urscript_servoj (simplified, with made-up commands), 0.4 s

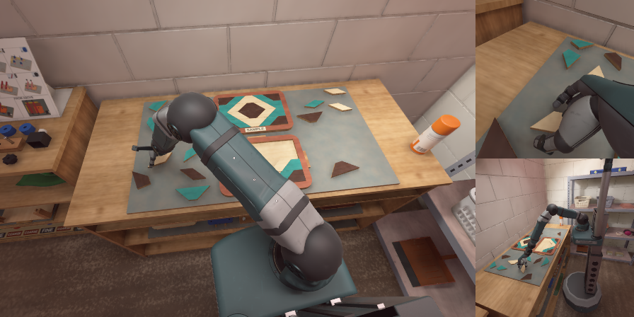R joints -35 60 87 -3 50, 584 404 59, -14 46 -88, 98 -7 -20, 37, tips 15 11 124, 15 83 125, 6 43 74. Torso joints 763. Base. Head -13 57. Camera 8 158 855, 53 -12 -84, -22 -98 0
servoj([-0.6034, 1.0517, 1.5248, -0.0461, 0.8740])
rq_move(157)
set_thumb([0.015, 0.011, 0.124])
set_index([0.015, 0.083, 0.125])
set_middle([0.006, 0.043, 0.074])
set_torso([0.763])
set_base([0.000, 0.000, 0.0000])
set_head([-0.2198, 1.0014])

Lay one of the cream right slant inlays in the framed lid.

servoj([-0.5753, 1.0726, 1.6827, -0.4610, 0.9193])
set_base([0.000, 0.000, -0.0003])
